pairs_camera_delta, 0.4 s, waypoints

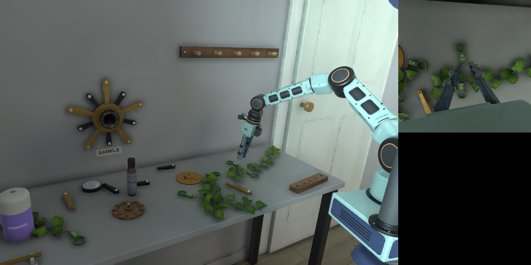R 211 108 1461, -21 87 45, 64 -22 74, 28. Base. Camera 635, 5 -94 -32

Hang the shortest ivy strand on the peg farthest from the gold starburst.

position x=-25 y=+34 z=+29 rotation rx=-0.2 ry=+0.8 rz=+0.2 | base forward=+0 left=+0 turn_left=+0.0
